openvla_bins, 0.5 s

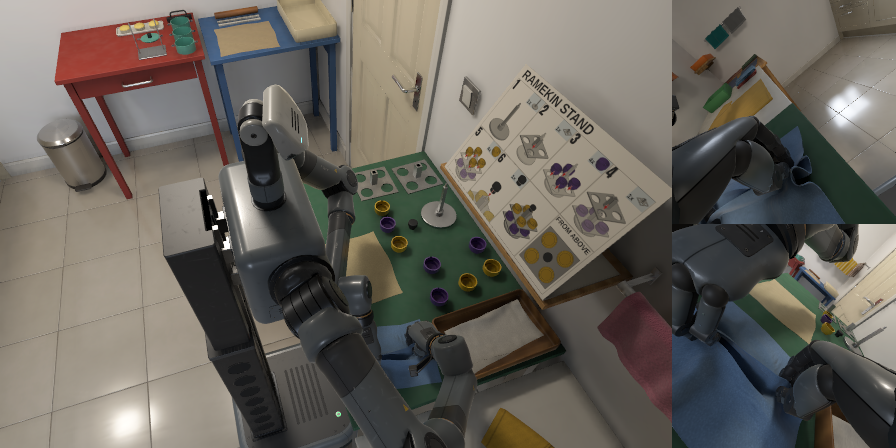R 216 340 1188, 2 63 77, -30 -73 61, 0, tips 19 47 119, 25 60 124, 6 56 124, -13 55 121. L 66 369 1165, 1 64 76, -30 -73 62, 0, tips 16 -49 119, 24 -53 124, 6 -53 123, -13 -51 121. Base. Camera 1148, -1 -64 -77

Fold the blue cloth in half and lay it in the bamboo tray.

128 113 109 128 128 128 0 128 129 128 128 127 128 128 126 128 128 127 128 127 114 111 128 128 128 0 128 127 128 128 129 128 128 128 128 128 129 128 128 128 128
